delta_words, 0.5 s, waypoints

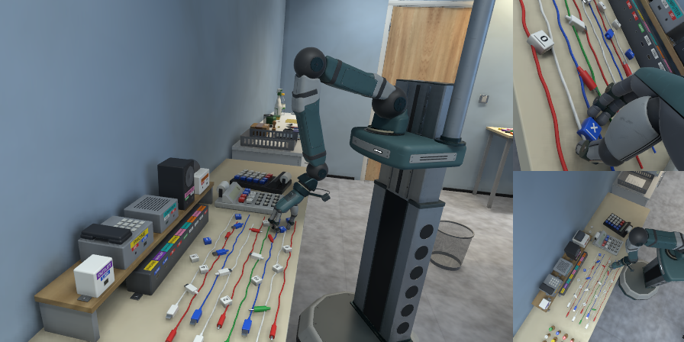R 120 556 1026, -6 100 8, -91 -2 -42, 31, tips 15 24 125, 24 70 126, 7 70 126. Base. Camera 1373, 2 32 95, 100 -5 0

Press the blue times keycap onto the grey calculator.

R left 2 tipaway 0 close 26t500508500i500489500m500489500 B500500500
